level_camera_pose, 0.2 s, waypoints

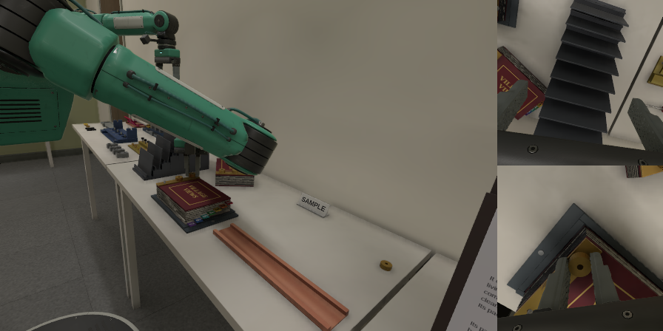R -176 318 861, 0 100 0, 100 0 0, 23. L -311 32 1066, 0 100 0, -71 0 71, 110. Base. Camera 395, 2 31 95, 100 -6 0
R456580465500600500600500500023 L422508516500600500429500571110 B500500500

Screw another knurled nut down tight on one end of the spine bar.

R456580465500600500566500425000
